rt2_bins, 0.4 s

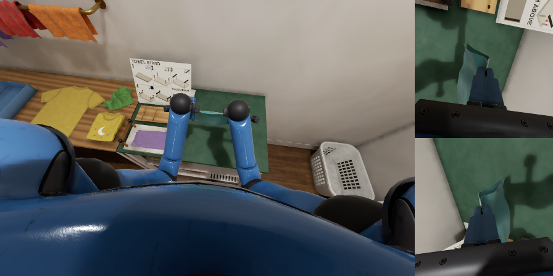R 509 -57 253, 53 -1 -85, -85 1 -53, 2. L 511 139 253, 53 -1 -85, 85 -1 53, 2. Base. Head 8 64. Camera 92 8 824, 43 6 -90, 14 -99 0

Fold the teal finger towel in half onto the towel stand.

0 128 128 128 128 128 128 255 128 128 128 128 128 128 255 122 212 129 128 128
